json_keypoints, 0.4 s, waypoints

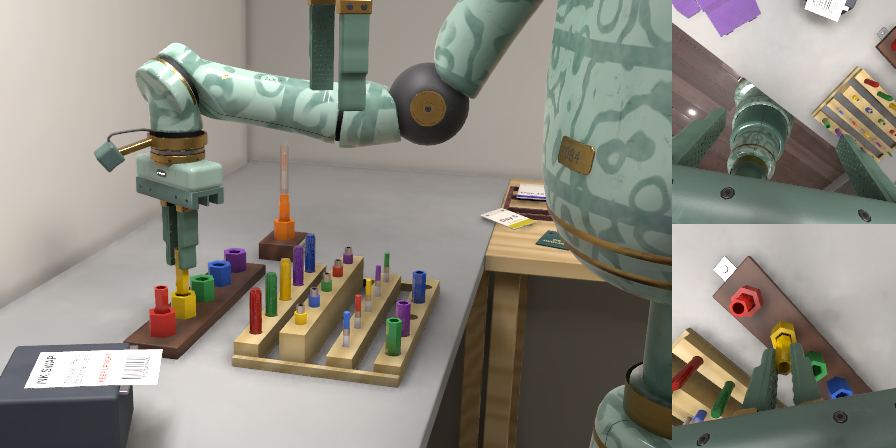R 465 -365 891, 0 0 -100, 56 -83 0, 14. L 346 -42 1139, 0 0 -100, 0 -100 0, 110. Base. Camera 506 709 1238, -20 -94 -28, -98 21 2
{"right": {"points": [465.1, -364.8, 1011.1, 455.5, -350.4, 891.2, 474.6, -378.8, 891.1]}, "left": {"points": [346.3, -42.3, 1258.8, 346.2, -107.2, 1138.8, 346.1, 22.8, 1138.8]}, "base": [0.0, 0.0, 0.000]}

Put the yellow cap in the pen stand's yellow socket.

{"right": {"points": [465.8, -364.0, 993.4, 456.3, -351.5, 873.4, 473.3, -376.5, 873.3]}, "left": {"points": [346.0, -42.1, 1259.1, 346.0, -107.1, 1139.1, 345.9, 22.9, 1139.2]}, "base": [0.1, 0.3, 0.000]}
